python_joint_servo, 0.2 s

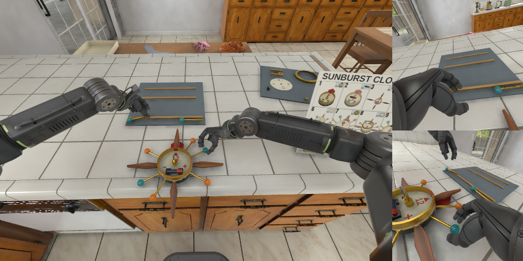R joints 69 43 -89 101 83 -40 32, 485 -40 34, -35 36 -87, 83 54 -11, 31, tips 13 17 104, 19 60 105, 5 61 105, -8 35 51, -18 32 47. L joints 70 53 -75 100 57 -56 80, 602 182 115, 6 -48 -87, -95 -30 10, 32, tips 13 -17 105, 20 -61 105, 5 -62 105, -8 -34 55, -18 -33 50. Torso joints 797. Base. Head -1 49. Camera 132 -1 544, 65 -1 -76, -1 -100 0
right.servo_j([1.209, 0.748, -1.553, 1.764, 1.446, -0.704, 0.565])
right.gripper.move(0.031)
right.move_thumb(0.013, 0.017, 0.104)
right.move_index(0.019, 0.060, 0.105)
right.move_middle(0.005, 0.061, 0.105)
right.move_ring(-0.008, 0.035, 0.051)
right.move_little(-0.018, 0.032, 0.047)
left.servo_j([1.223, 0.919, -1.301, 1.749, 0.996, -0.978, 1.401])
left.gripper.move(0.032)
left.move_thumb(0.013, -0.017, 0.105)
left.move_index(0.020, -0.061, 0.105)
left.move_middle(0.005, -0.062, 0.105)
left.move_ring(-0.008, -0.034, 0.055)
left.move_little(-0.018, -0.033, 0.050)
torso.move(0.797)
base.move(0.000, 0.000, 0.000)
head.move(-0.014, 0.855)

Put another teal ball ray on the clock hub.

right.gripper.move(0.032)
right.move_thumb(0.012, 0.017, 0.104)
right.move_index(0.019, 0.061, 0.105)
right.move_ring(-0.008, 0.035, 0.053)
right.move_little(-0.018, 0.033, 0.049)
left.move_thumb(0.012, -0.016, 0.105)
